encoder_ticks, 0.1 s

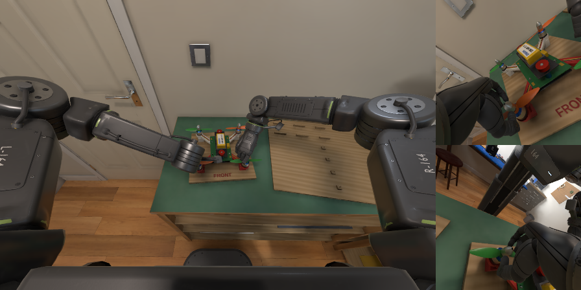R joints 95 31 -114 84 134 -79 -110, 455 -111 93, 0 0 -100, -87 49 0, 12, tips 15 22 90, 15 56 92, 6 37 62, -8 34 56, -18 32 50. L joints 102 29 -121 128 47 -80 121, 441 80 92, 0 0 -100, -98 -19 0, 13, tips 14 -22 90, 14 -57 91, 5 -37 62, -8 -34 55, -18 -33 50. Torso joints 758. Base. Head 0 50. Camera 132 0 564, 64 0 -77, 0 -100 0
3126,2397,756,3001,3571,1150,798,12,15,22,90,15,56,92,6,37,62,-8,34,56,-18,32,50,3203,2376,675,3505,2580,1136,3420,13,14,-22,90,14,-57,91,5,-37,62,-8,-34,55,-18,-33,50,758,0,0,2048,2049,2616

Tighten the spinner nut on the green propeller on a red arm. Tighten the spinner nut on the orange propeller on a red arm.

3126,2397,756,3001,3571,1150,798,12,15,22,90,15,56,92,6,37,62,-9,34,55,-18,32,50,3203,2376,674,3504,2580,1138,3418,13,14,-22,90,15,-57,91,6,-37,62,-9,-34,55,-17,-33,49,758,0,0,2048,2049,2616
